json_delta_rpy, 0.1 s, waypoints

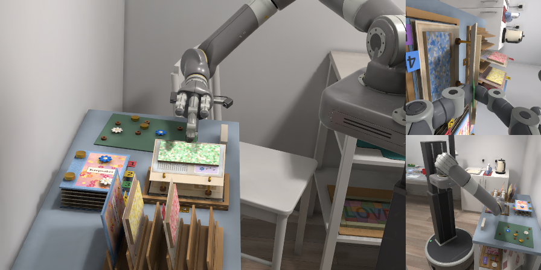R 449 249 117, -54 77 -35, -20 29 94, 0, tips 0 -11 175, 30 94 176, 0 7 177, -30 95 176. Base. Camera -428 1441 866, 51 -73 -45, -79 -60 7

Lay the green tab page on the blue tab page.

{"arm": {"position": {"x": -0.5, "y": 0.4, "z": -9.0}, "rotation": {"roll": -4.4, "pitch": -3.5, "yaw": 0.1}, "thumb": {"thumb_x": 0.0, "thumb_y": 24.8, "thumb_z": -14.0}, "index": {"index_x": 0.0, "index_y": -0.1, "index_z": 0.0}, "middle": {"middle_x": 0.0, "middle_y": -39.4, "middle_z": -26.3}, "ring": {"ring_x": 0.0, "ring_y": 0.4, "ring_z": -0.4}}}
